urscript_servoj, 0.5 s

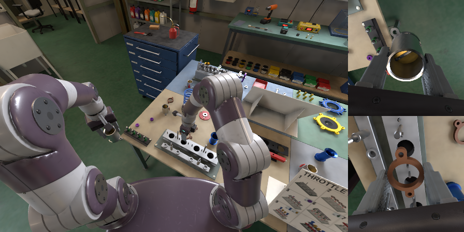R joints -18 33 17 105 0 26 137, 415 -73 912, -1 0 -100, 87 -50 -1, 52. L joints 19 -5 16 119 0 50 14, 327 282 1093, -1 0 -100, -54 84 1, 50. Torso joints 734. Base. Head 0 52. Camera 17 1 1603, 61 0 -79, 0 -100 0
servoj([-0.3142, 0.5682, 0.3004, 1.8379, 0.0065, 0.4466, 2.3972]) # right
rq_move(114) # right
servoj([0.3288, -0.0788, 0.2744, 2.0755, -0.0087, 0.8727, 0.2495]) # left
rq_move(118) # left
set_torso([0.734])
set_base([0.000, 0.000, 0.0000])
set_head([-0.0011, 0.9082])

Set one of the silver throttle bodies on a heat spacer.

servoj([-0.3168, 0.6832, 0.3480, 1.7777, -0.0006, 0.3367, 2.4150]) # right
rq_move(140) # right
servoj([0.3294, -0.0810, 0.2737, 2.0768, -0.0085, 0.8744, 0.2488]) # left
rq_move(145) # left
set_head([0.0013, 0.9077])
